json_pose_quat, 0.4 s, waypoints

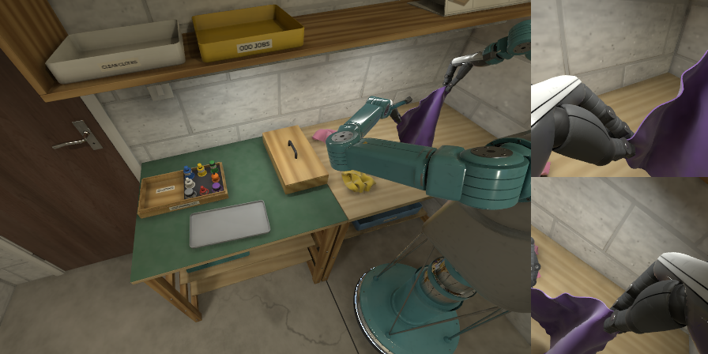R 503 -165 1132, 0 17 -99, 100 -1 -1, 0, tips 13 42 126, 17 54 126, 2 47 125. L 534 -32 1006, -21 -68 -70, -95 30 0, 0, tips 13 -40 125, 21 -49 125, 4 -49 125. Base. Camera -122 687 1609, 65 -14 -75, -28 -96 -6
{"right": {"position": [0.503, -0.165, 1.132], "rotation": [0.061, -0.707, -0.702, -0.058], "gripper": 0.000, "thumb": [0.013, 0.042, 0.126], "index": [0.017, 0.054, 0.126], "middle": [0.002, 0.047, 0.125]}, "left": {"position": [0.534, -0.032, 1.006], "rotation": [0.312, 0.546, -0.743, 0.231], "gripper": 0.000, "thumb": [0.013, -0.040, 0.125], "index": [0.021, -0.049, 0.125], "middle": [0.004, -0.049, 0.125]}, "base": [0.000, 0.000, 0.000]}

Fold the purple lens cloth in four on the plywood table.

{"right": {"position": [0.523, -0.189, 1.113], "rotation": [0.048, -0.708, -0.703, -0.048], "thumb": [0.018, 0.072, 0.113], "index": [0.020, 0.035, 0.118], "middle": [0.005, 0.040, 0.121]}, "left": {"position": [0.545, -0.027, 1.023], "rotation": [0.236, 0.595, -0.746, 0.184], "thumb": [0.018, -0.067, 0.113], "index": [0.019, -0.031, 0.117], "middle": [0.005, -0.042, 0.121]}}
